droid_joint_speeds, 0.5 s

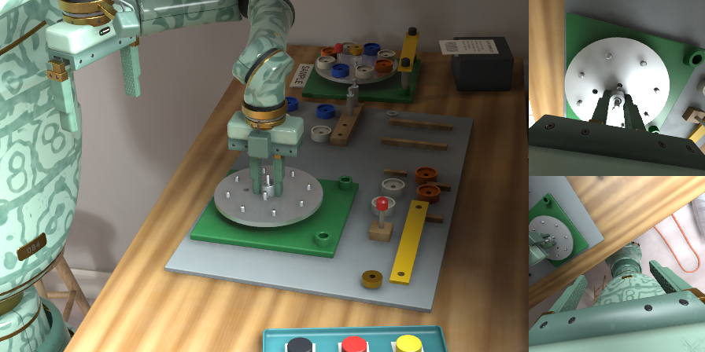R joints 137 12 -87 102 -90 113 -125, 348 12 294, 0 0 -100, 0 -100 0, 110. L joints 99 61 -92 121 122 -106 22, 431 267 60, 0 0 -100, 95 31 0, 24. Torso joints 268. Base. Camera 1135 -722 794, -50 70 -51, 82 57 -4

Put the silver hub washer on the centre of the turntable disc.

[0.00, 0.00, 0.00, 0.00, 0.00, 0.00, 0.00, 0.00, 0.01, 0.00, 0.00, 0.00, 0.01, 0.00, 0.00, 0.65, 0.000, 0.000, 0.000, 0.000]
